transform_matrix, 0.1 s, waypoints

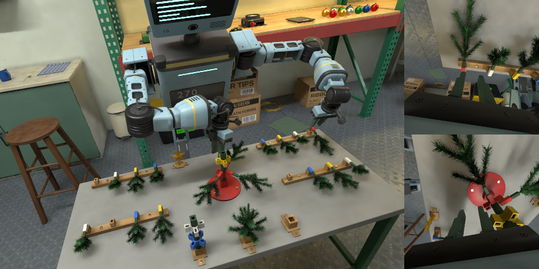R 363 7 148, 8 -17 -98, 91 41 0, 30. L 286 538 123, -41 -1 -91, -7 -100 5, 28. Base. Camera 1113 -186 769, -82 15 -56, 24 97 -9
right matrix: -0.408 0.910 0.075 0.363 0.893 0.415 -0.173 0.007 -0.189 -0.003 -0.982 0.148; gripper: 0.030
left matrix: 0.907 -0.074 -0.413 0.286 -0.088 -0.996 -0.014 0.538 -0.411 0.049 -0.910 0.123; gripper: 0.028
base: 0.000 0.000 0.000

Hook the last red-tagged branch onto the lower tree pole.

right matrix: -0.411 0.908 0.074 0.364 0.891 0.418 -0.175 0.007 -0.190 -0.006 -0.982 0.148
left matrix: 0.833 0.028 -0.552 0.275 -0.030 -0.995 -0.095 0.566 -0.552 0.096 -0.828 0.098
